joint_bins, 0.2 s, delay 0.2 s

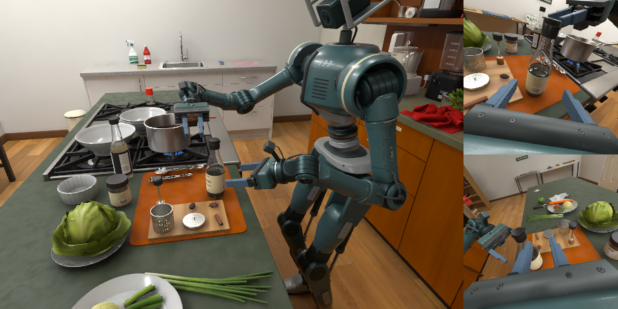R joints 59 4 -41 67 -88 66 -53, 555 122 193, 0 93 -38, 100 -1 0, 34. L joints -12 16 15 127 -116 59 -40, 440 218 88, 76 -56 -32, -59 -81 1, 90. Torso joints 466. Base. Camera 587 939 513, -16 -88 -44, -98 18 -1

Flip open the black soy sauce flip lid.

128 122 126 121 126 124 124 78 144 123 113 113 113 123 131 209 128 128 128 128
